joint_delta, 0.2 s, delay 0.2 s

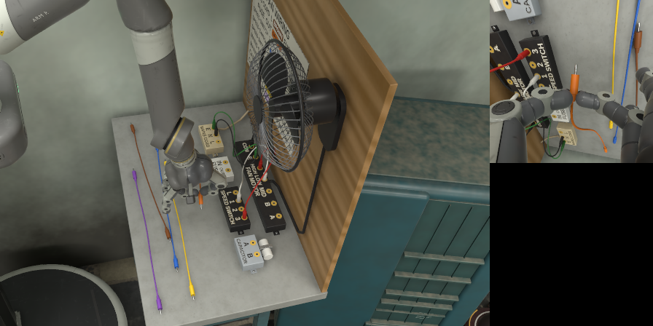R joints 12 50 -6 122 110 19 64, 532 -97 113, 28 11 -95, -91 34 -24, 3, tips 0 -11 158, 30 94 176, 0 16 160, -30 94 176. Torso joints 958. Base. Camera 222 -960 1211, 30 61 -73, 93 -37 7

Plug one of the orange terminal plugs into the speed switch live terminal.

R639549586385194679730497t500514490i500500500m500477486r500500500 T499 B500500500
